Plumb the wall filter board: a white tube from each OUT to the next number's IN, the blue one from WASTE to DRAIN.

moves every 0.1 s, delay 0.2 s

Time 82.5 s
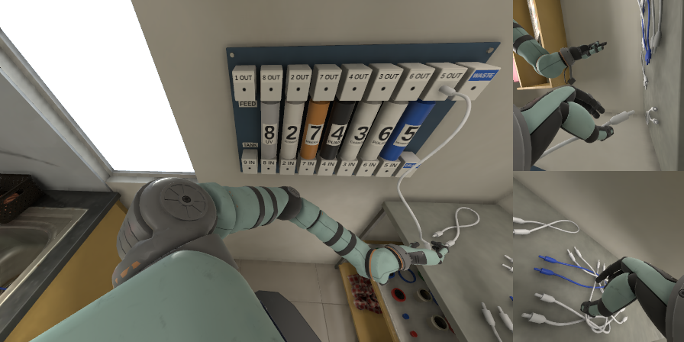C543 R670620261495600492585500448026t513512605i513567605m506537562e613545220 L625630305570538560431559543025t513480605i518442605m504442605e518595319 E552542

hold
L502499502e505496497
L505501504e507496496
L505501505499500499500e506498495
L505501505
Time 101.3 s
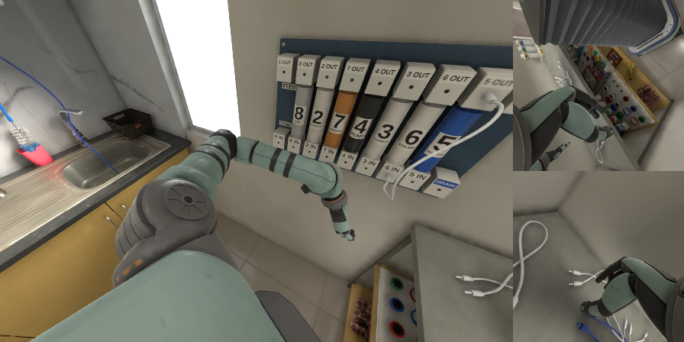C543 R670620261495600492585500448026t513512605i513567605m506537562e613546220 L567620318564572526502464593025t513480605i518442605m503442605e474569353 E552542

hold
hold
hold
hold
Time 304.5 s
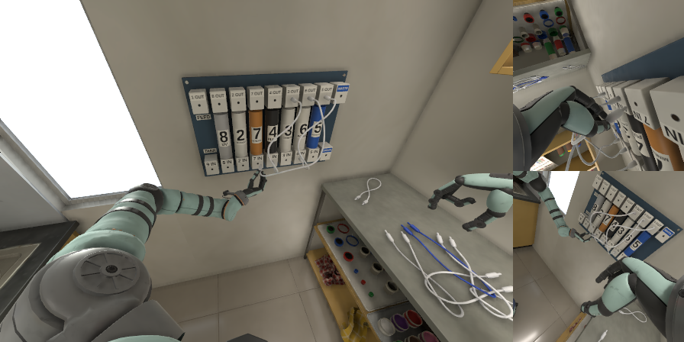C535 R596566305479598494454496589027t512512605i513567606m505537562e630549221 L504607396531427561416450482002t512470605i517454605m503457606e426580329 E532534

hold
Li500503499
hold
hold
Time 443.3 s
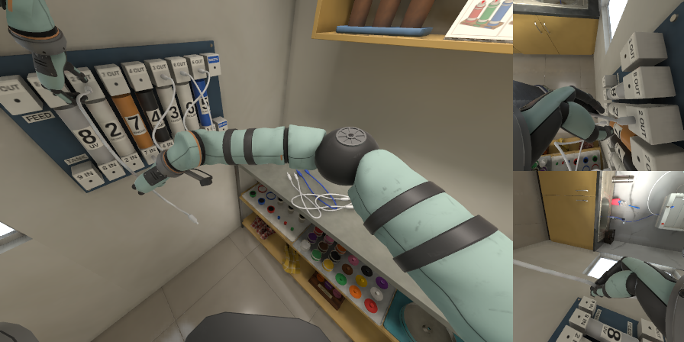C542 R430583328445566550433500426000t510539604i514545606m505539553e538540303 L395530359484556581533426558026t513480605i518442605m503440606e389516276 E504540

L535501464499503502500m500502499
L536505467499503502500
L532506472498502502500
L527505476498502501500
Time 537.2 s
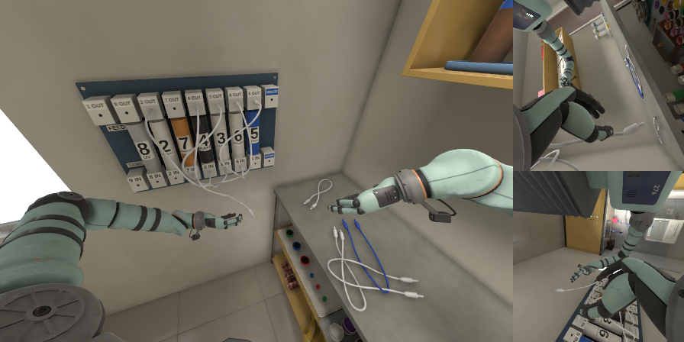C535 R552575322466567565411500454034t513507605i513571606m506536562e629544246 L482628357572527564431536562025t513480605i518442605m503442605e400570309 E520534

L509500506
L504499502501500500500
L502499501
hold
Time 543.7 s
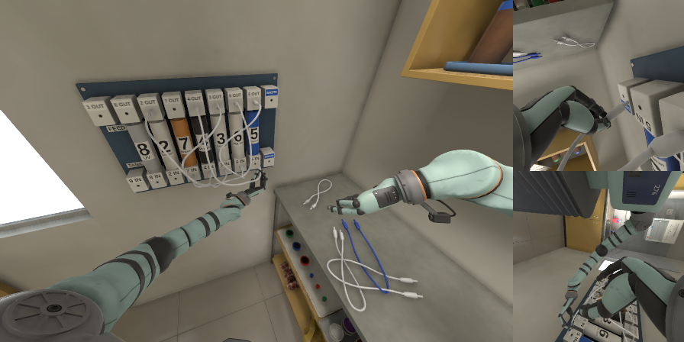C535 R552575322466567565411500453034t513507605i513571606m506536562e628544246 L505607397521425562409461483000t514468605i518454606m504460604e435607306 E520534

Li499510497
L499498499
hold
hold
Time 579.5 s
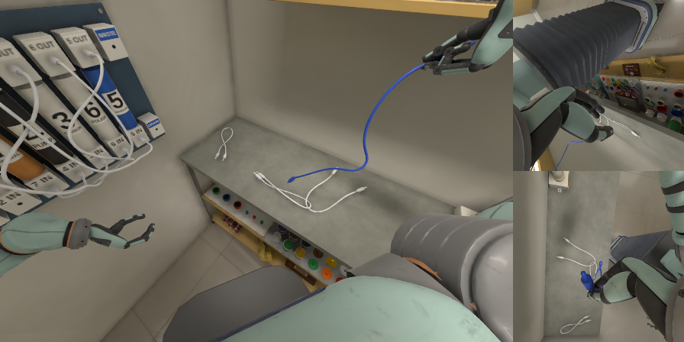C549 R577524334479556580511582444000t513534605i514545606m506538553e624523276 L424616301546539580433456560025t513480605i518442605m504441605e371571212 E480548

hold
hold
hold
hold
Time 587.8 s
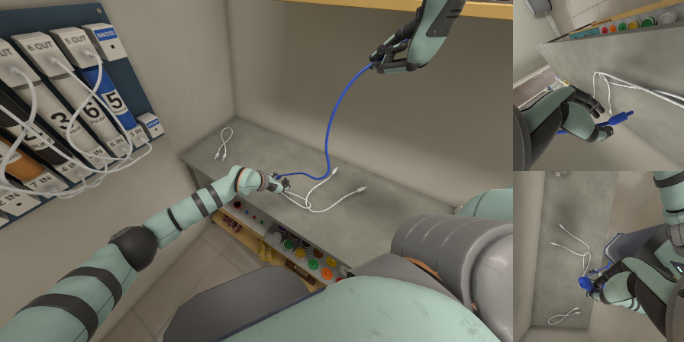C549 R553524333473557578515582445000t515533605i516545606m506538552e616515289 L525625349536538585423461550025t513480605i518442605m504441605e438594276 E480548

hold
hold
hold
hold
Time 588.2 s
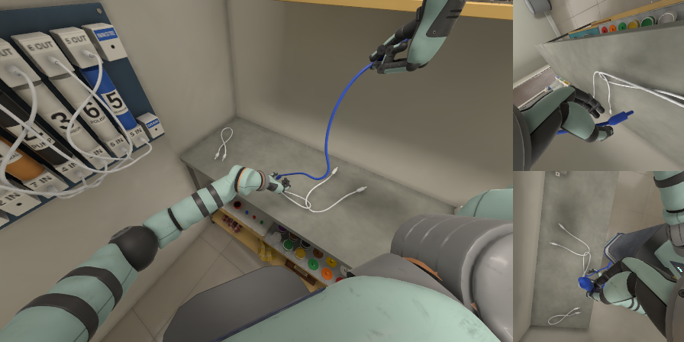C549 R553524333473557578515582445000t515533605i516545606m506538552e616515289 L525625349536538585423461550025t513480605i518442605m504441605e438594276 E480548

L501499501
L503500505500501501500
L504501506e508491507
L503501505e506491506
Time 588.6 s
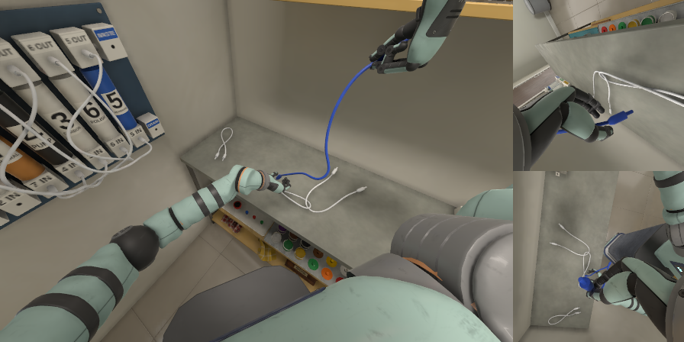C549 R553524333473557578515582445000t515533605i516545606m506538552e616515289 L525626350536538585423461550025t513480605i518442605m504441605e439594276 E480548

L501500503e504495503
L500499500
hold
Lt500497500i500501500m500502500
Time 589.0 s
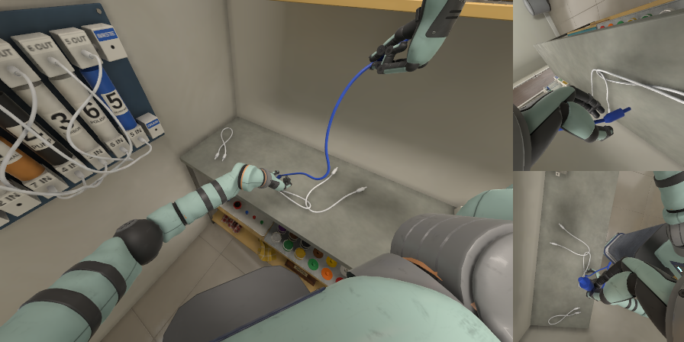C549 R553524333473557578515582445000t515533605i516545606m506538552e615515289 L527627352536538585423460550025t513480605i518442605m504441605e441591278 E480548

Lt500495500i500503500m500505500
Lt500495500
Lt500495500i500503500m500505500
Lt500495500i500503500m500505500
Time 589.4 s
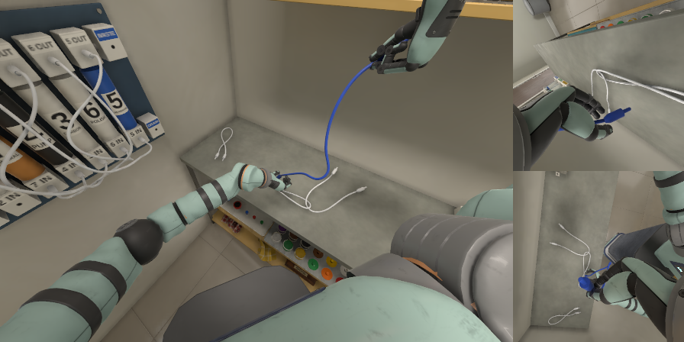C549 R553524333473557578515582445000t515533605i516545606m506538552e616515289 L527627352536538585423460550018t513476605i518444605m504445605e441591279 E480548

Lt500495500i500503500m500505500
Lt500495500i500503501m500505500
Lt500495500i500503501m500505500
Lt500495500i500504500m500505500
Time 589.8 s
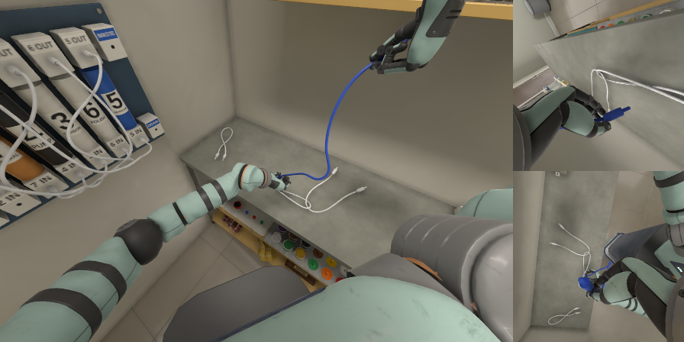C549 R553524333473557578515582445000t515533605i516545606m506538552e616515289 L527627352536538585423460550009t513471605i518447605m504450605e441591279 E480548

Lt500498500m500505500
Lt500497499i500504499m500500499
Lt501491497i500507498m500501499
Lt502485494i499511496m500502498
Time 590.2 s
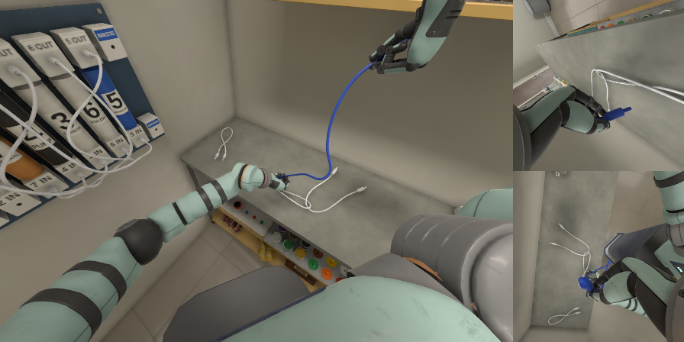C549 R553524333473557578515582445000t515533605i516545606m506538552e616515289 L527627352536538585423460550003t513468605i518449606m504456605e441591279 E480548

Lt502484493i499512495m500503498
Lt502484493i499513495m500503498
Lm500502499
hold
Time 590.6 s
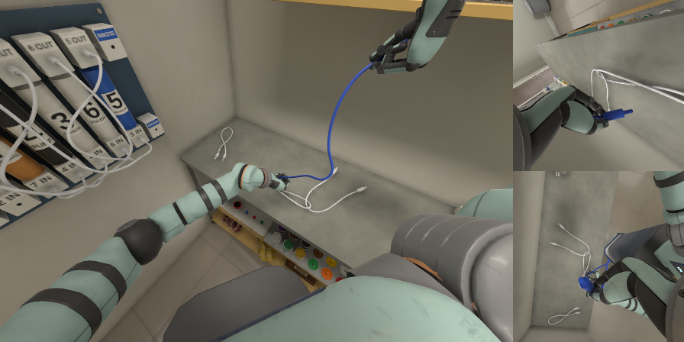C549 R553524333473557578515582445000t515533605i516545606m506538552e616515289 L527627352536538585423460550000t512465604i518450605m504457603e441591279 E480548

hold
R491508506497494496500 L493478493501505504500
R482517514494488492500 L487457488501510508500
R477520518493486491500 L484452487500512509500t503485493i499513495m500502499
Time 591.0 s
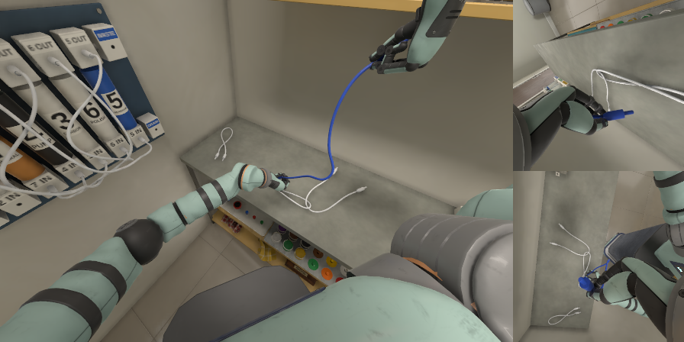C549 R553524334473557577516582445000t515533605i516545606m506538552e615515289 L526626352537539585424459551000t511464603i518450605m504458603e441591279 E480548

R477520518493486491500t500518493i501481492m500500501 L484452487500512509500t503485494
R478519517493487490500t499517494i500482493 L485451487501512509500
R479519516493487490500t500520492i502479491e478494522 L486450486501512510500
R480520516493486491500t501522490i503477489 L486451486500511510500
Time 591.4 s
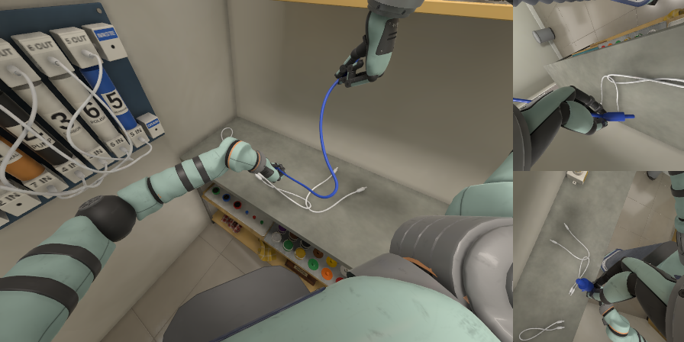C549 R543535342467570563540571442000t514533605i515545606m506538552e608513298 L521605346545543578441449562000t511464603i518450605m503458603e431578284 E480548

R479519516494486491500t501525489i503475487 L485452488500509511500
R479519516494487491500t502527487i505472485 L483453489500507512500
R478520517493487491500t503529485i506470483 L481453490500505513500
R477520517493487491500 L479453492499503515500
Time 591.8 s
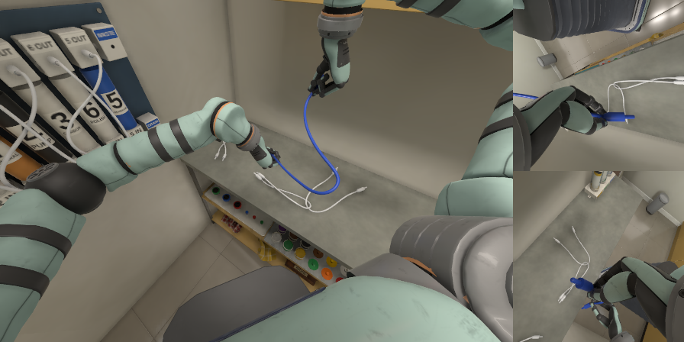C549 R534544349466581547561557445000t513534605i514545606m506538553e597511309 L514585341549550571459441570000t511464603i518450605m503458603e425559289 E480548

R478520517494486491500 L478453493499501516500
R478520517494486491500 L477454494500499517500
R478519516493487491500 L476454494500497518500
R478519516494487491500 L474454495500494520500
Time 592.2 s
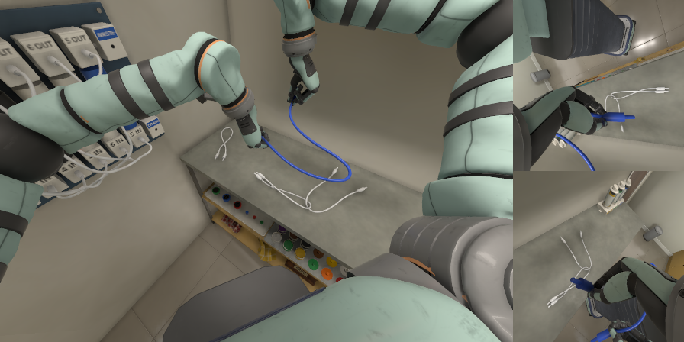C549 R525555357471591531579541455000t513534605i514545606m506538553e583510317 L505565338538561569476434571000t511463603i519450605m503458603e424537289 E480548

R478520517494486491500 L473456497500492521500
R477520517494486491500 L472457498500491522500
R477520517494486491500 L471457499501490523500
R477520517494487491500 L471458499501489523500i499507497
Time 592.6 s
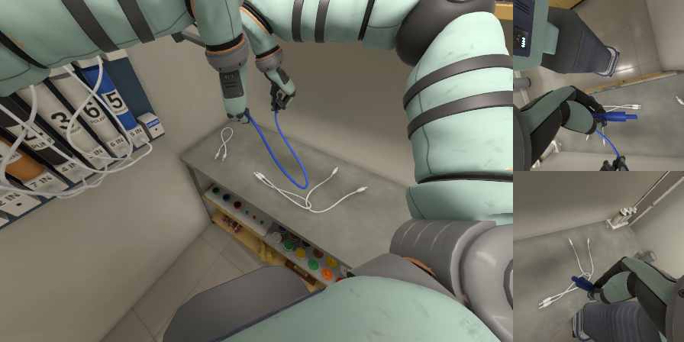C549 R515565365480597514592524469000t513534605i514545606m506538553e564511324 L493547337512569572491429570000t512461602i518455604m503457604e428514284 E480548

R477521517493487490500 L472458499501489522500
R477521517493486490500 L472458499501489523500
R479519516495487492500 L473461499501490521500
R487510509498492495500 L483475498501493513500
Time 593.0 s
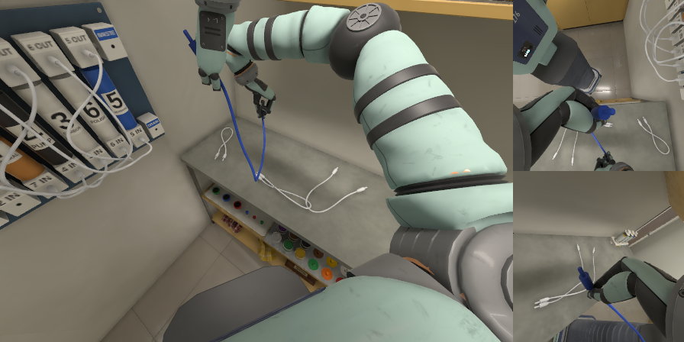C549 R506575373493600499599507487000t513534605i514545606m506538553e541516326 L479529338478566571505428569000t512460602i518455604m503457604e440497275 E480548

L494490498501497505500
hold
Rt502522491i505476489m500500499 Lt503491496i499506498
R500499498t501515495i503484494 Lt503489495i499507497
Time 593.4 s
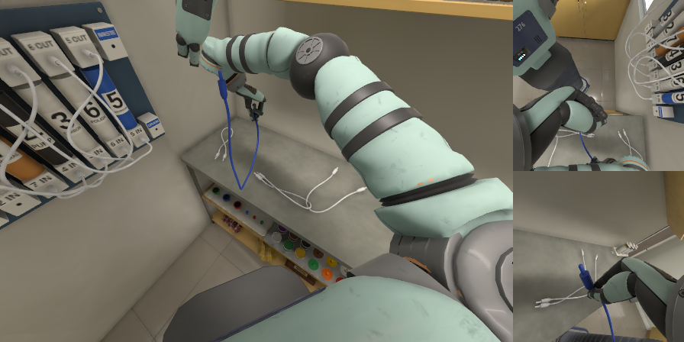C549 R501579376500600495600500497000t513534605i514545606m506538553e527524324 L473521338462561569511428569000t512460602i518455604m503457604e450490270 E480548

L500499498
Li500508497
R500498498 B502503498
B507511493
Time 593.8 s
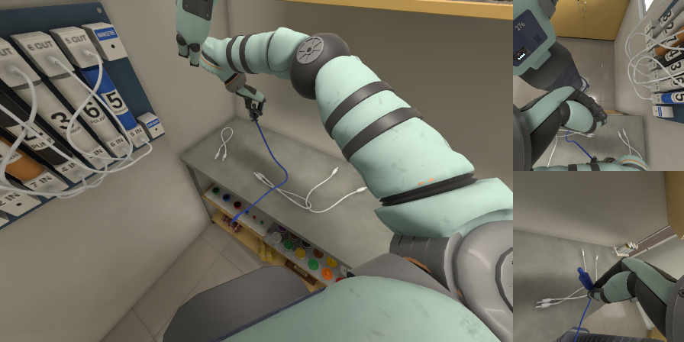C549 R501579376500600496600500497000t513534605i514545606m506538552e527524324 L473521338462561569511428569000t512460602i517455604m503457604e449490270 E480548

Lt502493497i499505498m500502499 B514521486
Lt501501500i500499500m500499501 B521531480
Lt501503501i500498501 B527539475
B531546470
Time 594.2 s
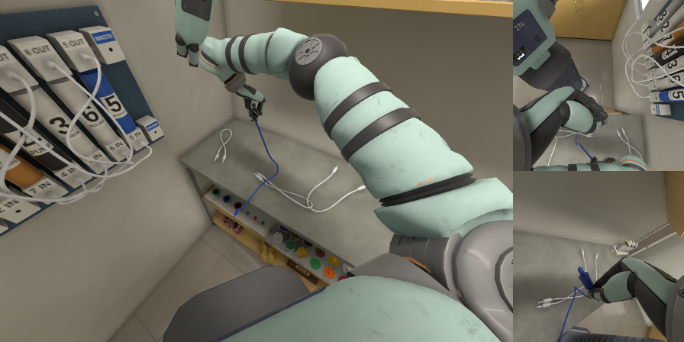C549 R500579377499600496600501497000t513534605i514545606m506538552e525524325 L472521338461560570511428569000t512461602i517455604m503456604e447491270 E480548

Lt501501500 B534550467
Lt501497499i500503499m500501500 B535551467
Lt502490496i499507497m501503499 B534549468
Lt502486494i499510496m501505498 B532546469
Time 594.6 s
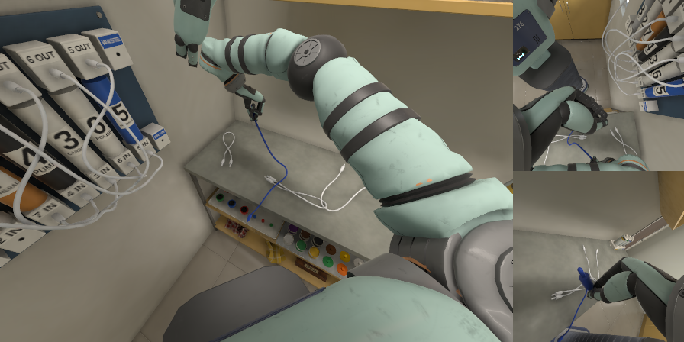C549 R501579376500600496600500497000t513534605i514545606m506538552e529525324 L473521338462561569511428569000t512463603i518453605m503456605e453491269 E480548

Lt501491496i499506497m500503498 B529541473
Lt500501500i501500500m500499500 B524534478
Lt500503500i501499500 B517525484
B510515490
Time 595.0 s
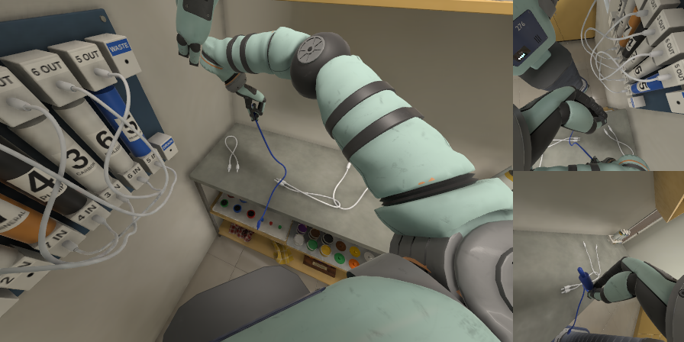C549 R501579376500600496600500497000t513534605i514545606m506538552e530524324 L473521337462561569511428569000t512461602i517455604m504457604e453490269 E480548

Lt500501500
R508498496500500501500 Lt500506502i500498501m500499501
Lt500502502i500502501m500502501
R502499498 Lt500500502i499503501
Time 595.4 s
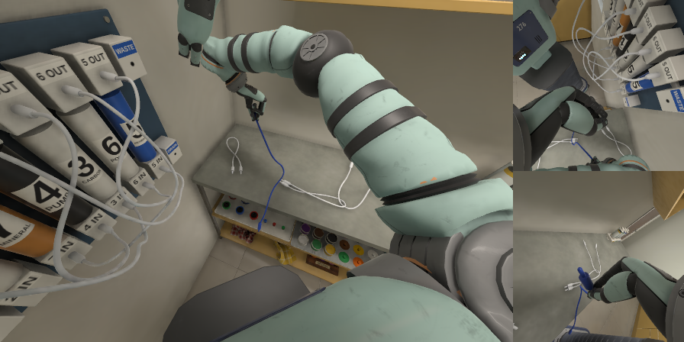C549 R502579376500600496600500497000t513534605i514545606m506538552e530523324 L474521337462561569511428569000t512464602i518454605m504456604e452490269 E480548

Lt500497501i499506500
Lt501497499i499504498m500502499
Lt501489496i499509497m500504498
Lt502483493i499512495m500506497
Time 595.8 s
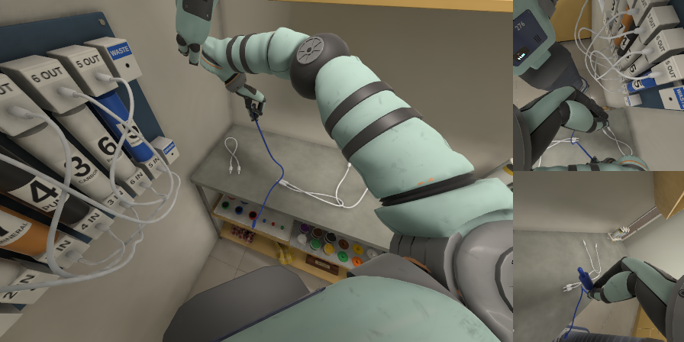C549 R501579376499600496600501497000t513534605i514545606m506538552e527524325 L473521338462561569511428569000t512465605i518456606m504457606e449490270 E480548

Lt502482492i499513495m500506497
hold
Lt502485493i499511495
Lt502487494i499510496
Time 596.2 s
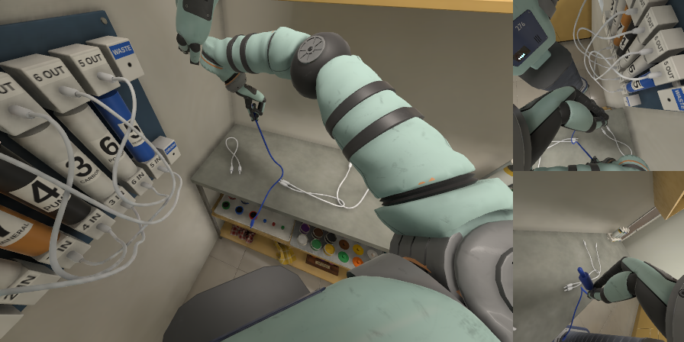C549 R501579376499600496600500497000t513534605i514545606m506538552e528524324 L473521337462561569511428569000t512462604i518458605m503459605e450490270 E480548

Lt501494497i498504498m500502499
Lt501494497i497502499
Lt501493497i497503499m500503499
Lt502490495i499505497m500504498
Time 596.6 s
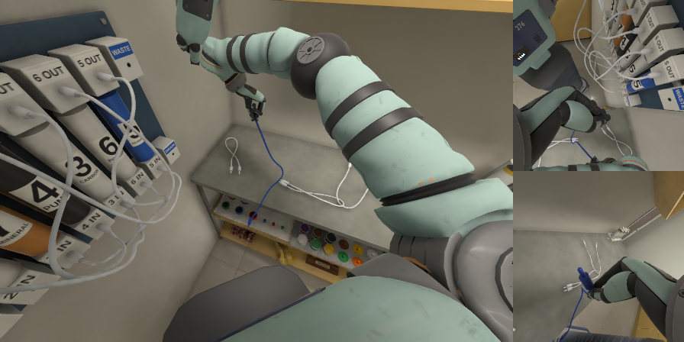C549 R501579376499600496600500497000t513534605i514545606m506538552e527524324 L473521338462561569511428569000t511461603i520461604m503459605e449490270 E480548

Lt502491495i500504498m500504498
Lt501492496i500504498m501503498
Lt501489495i499505498m501504498
Lt501490495
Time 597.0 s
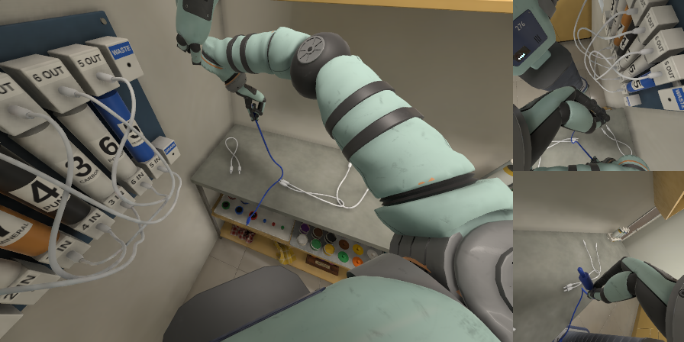C549 R501579376499600496600500497000t513534605i514545606m506538552e527524324 L473521338462561569511428569000t511459601i520462604m502459605e449490270 E480548

Li498504498
Lt501493496i498503499
Lt500494497
Lt499502501i499498501m501501500
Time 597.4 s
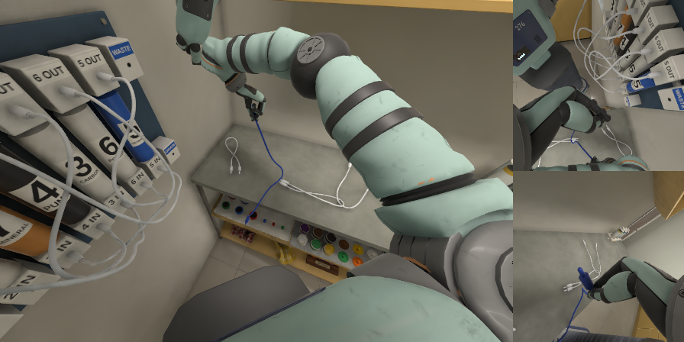C549 R501579376499600496600500497000t513534605i514545606m506538552e528524324 L473521338462561569511428569000t512457600i520463603m502459605e449490270 E480548

Lt499506502i499496501m501500500
hold
hold
Lt499503501
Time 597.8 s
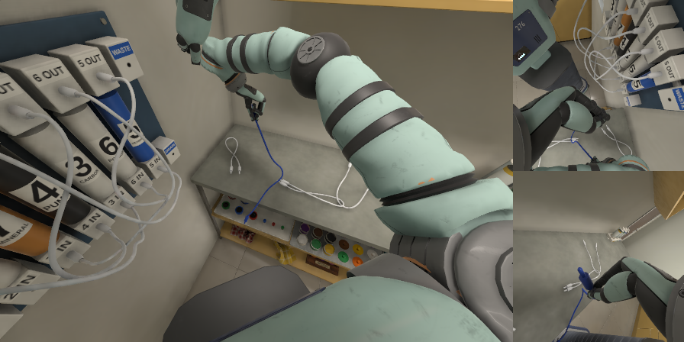C549 R501579376499600496600500497000t513534605i514545606m506538552e527524324 L473521338462561569511428569000t512459601i520460605m503459605e449490270 E480548

Lt498503501i501498501
hold
Lt498504500
Li501498501
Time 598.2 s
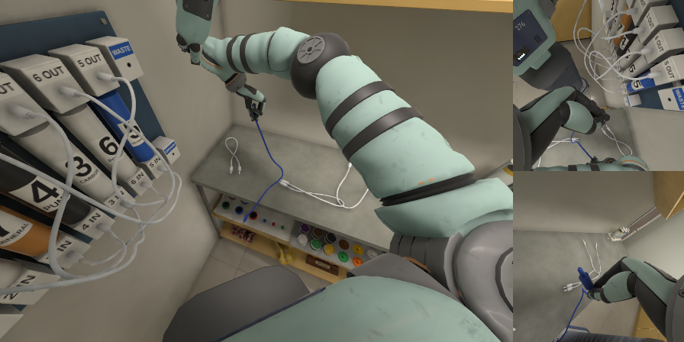C549 R501579376499600496600500497000t513534605i514545606m506538552e527524324 L473521338462561569511428569000t511459601i520460605m503459605e449490270 E480548

hold
hold
hold
hold
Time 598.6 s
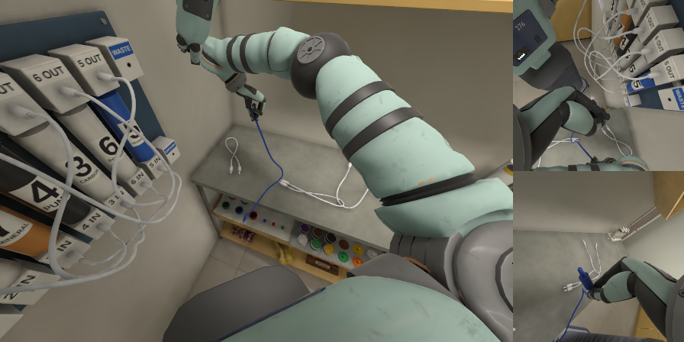C549 R501579376499600496600500497000t513534605i514545606m506538552e527524324 L473521338462561569511428569000t512460600i520459605m503459605e449490270 E480548

Li501498501
Lt497504501
hold
hold
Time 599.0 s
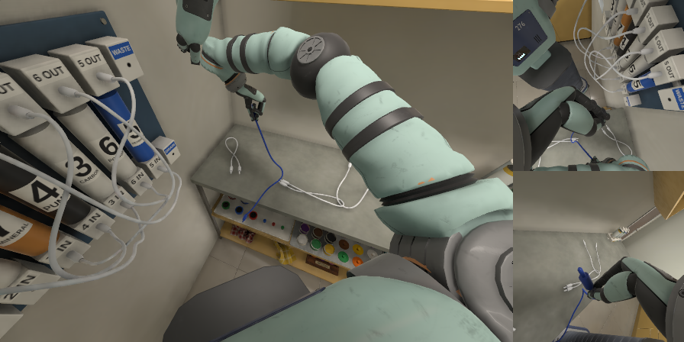C549 R501579376499600496600500497000t513534605i514545606m506538552e527524324 L473521338462561569511428569000t512460600i521459605m503459605e449490270 E480548

Lt497503501
hold
hold
R509490491503505504500 Li500501500
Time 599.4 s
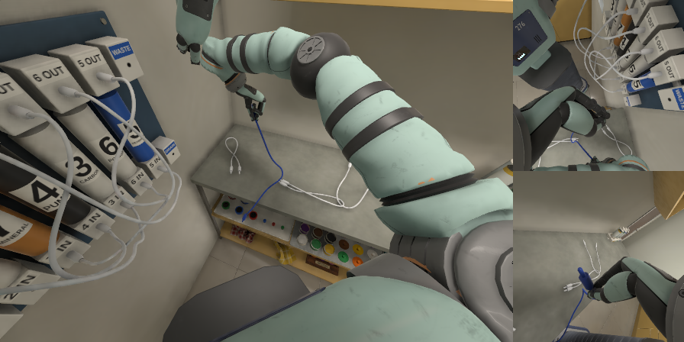C549 R501579376499600496600500497000t513534605i514545606m506538552e527524324 L473521338462561569511428569000t512461600i521457606m503460605e449490270 E480548

R518481484506511507500 Lt497506501i500498500m500497500
R522477480507513509500t501518493i503480492m500500501 Lt496513502i501492502m500490501
R522476480506513509500t502520491i504478490 Lt496520502i500484502m499485501
R521477480506513509500t502523489i504475488 Lt498518502i500483501m500485501
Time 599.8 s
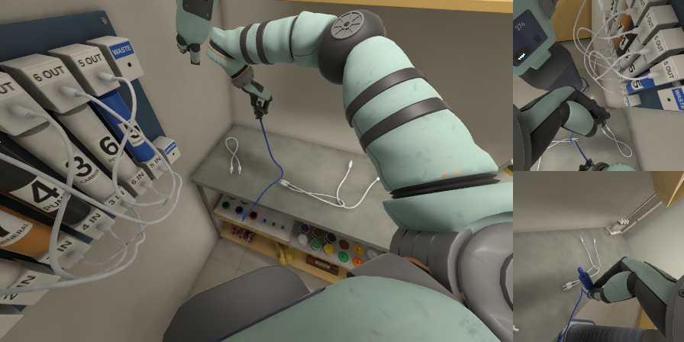C549 R506574372492600502599508487000t513534605i514545606m506538552e538518325 L473521338462561569511428569000t511462600i521458606m503459604e450490270 E480548

R520478481506513509500t502525488i505473486 Lt501510501
R519478481506513508500t502528486i505471484 Lt502504501i499492499
R518478481506513508500t503529485i506470483 Lt502501501i498498499
R519477481506513509500 Lt502500501i498501499
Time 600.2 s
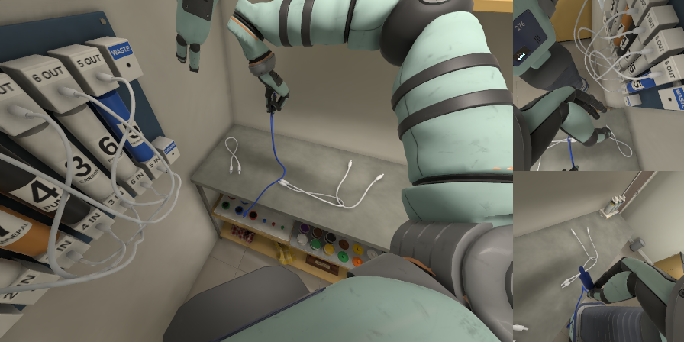C549 R514565365480597515592524470000t513534605i514545606m506538553e558511324 L473521338462561569511428569026t509481603i521442607m503442606e449490270 E480548

R520477481506513509500 Lt502499501
R520478480506513509500 Li499501499
R519478480506512508500
R519478481506513508500
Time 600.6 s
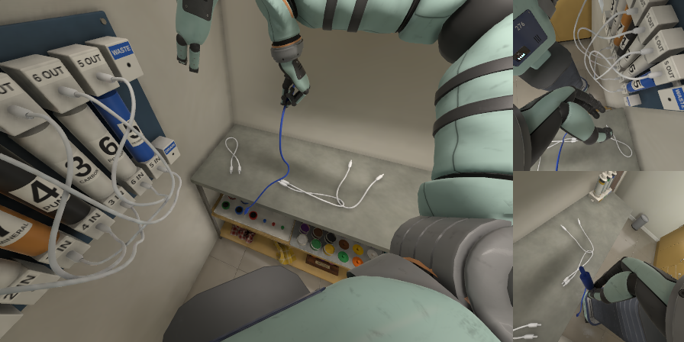C549 R523556358471591530581540456000t513534605i514545606m506538553e576509319 L473521338462561569511428569027t511481604i519441606m503441606e449490270 E480548

R518479481506513509500 Lt501499500i499500499
R518479481506512509500
R518478481506512508500
R518478481506513508500
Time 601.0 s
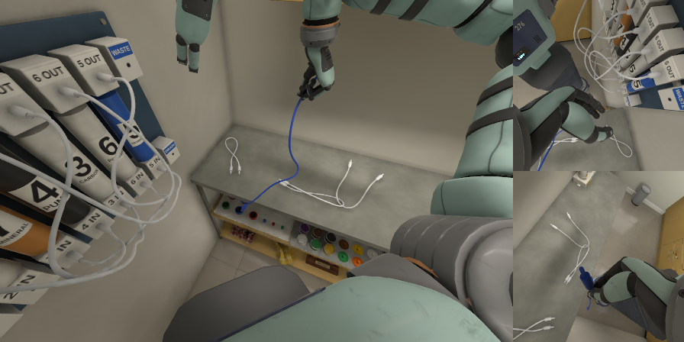C549 R531546351466583545565555447000t513534605i514545606m506538553e591509312 L473521338462561569511428569026t512480604i518442605m503441606e449490270 E480548

R518479482506513509500
R518479482506513509500
R518479481506512508500
R518479481507512508500t502526488i505473486
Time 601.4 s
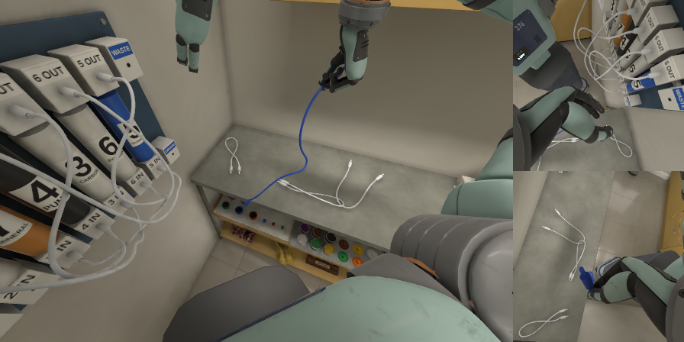C549 R540537344466573560545568443000t513534605i514545606m506538553e602510303 L473521338462561569511428569025t512480604i518442605m503441606e449491270 E480548

R517479482507512508500t503527486i506471484
R515481484505511508500t502526488i505473486
R513484486504510507500t502523490i505475488m500500499
R508488490503507504500t501516494i503483493
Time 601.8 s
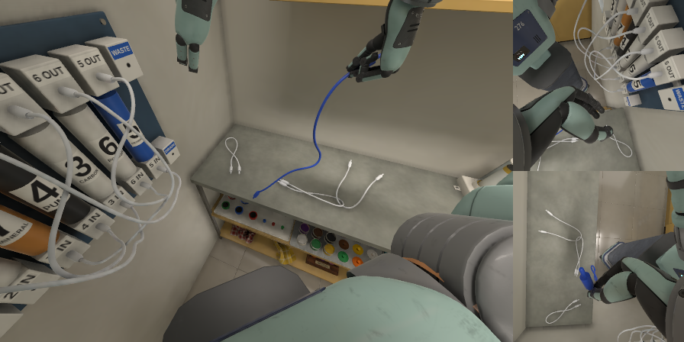C549 R548528337470562573525579444000t513534605i514545606m506538553e611513294 L473521338462561569511428569025t512480604i518442605m503441606e449491270 E480548

R504492494502503502500t501515494
R501496497501501501500
R500497498
hold
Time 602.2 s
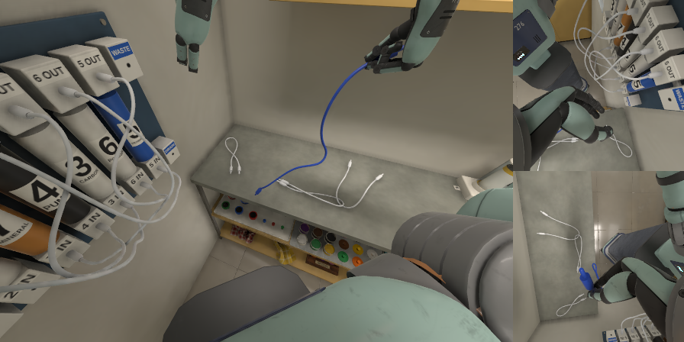C549 R552524334473557578515582445000t513534605i514545606m506538552e615514289 L473521338462561569511428569025t512480604i518442605m503441606e449491270 E480548

hold
hold
hold
hold
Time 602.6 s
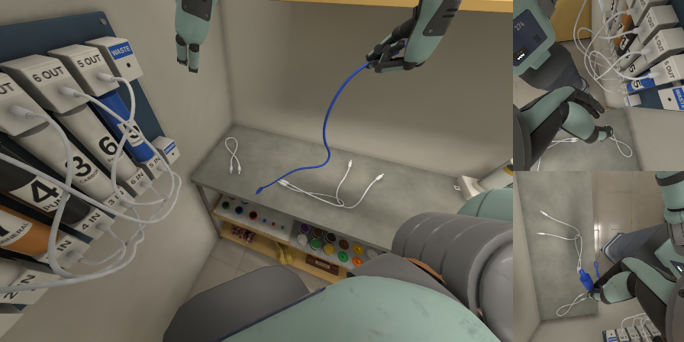C549 R552524334473557578515582445000t513534605i514545606m506538552e615514289 L473521338462561569511428569025t512480604i518442605m503441606e449491270 E480548

R498498498
L499499497
hold
hold
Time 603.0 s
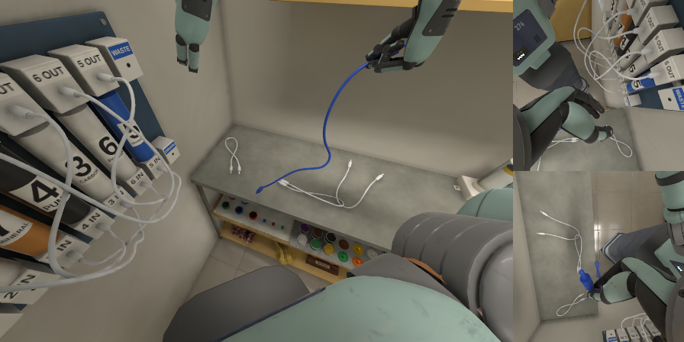C549 R552524334473557578515582445000t513534605i514545606m506538552e615514289 L473521338462561569511428569025t512480604i518442605m503441606e449491270 E480548

hold
hold
R499499498
hold
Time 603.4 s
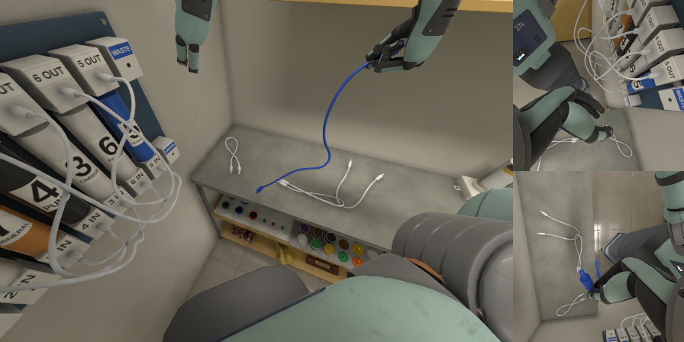C549 R552524334473557578515582445000t513534605i514545606m506538552e615514289 L473521338462561569511428569025t512480604i518442605m503441606e448490270 E480548

hold
R499498498
hold
B500499500
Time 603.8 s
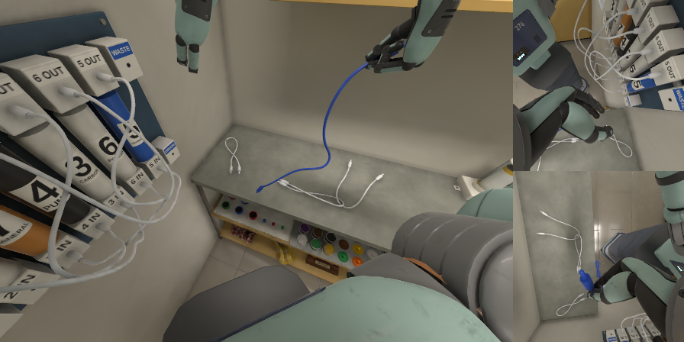C549 R552524334473557578515582445000t513534605i514545606m506538552e615514289 L473521338462561569511428569025t512480604i518442605m503441606e448490270 E480548

B496495501
B488486503
B480475504
R508498494501501501500 B474466505
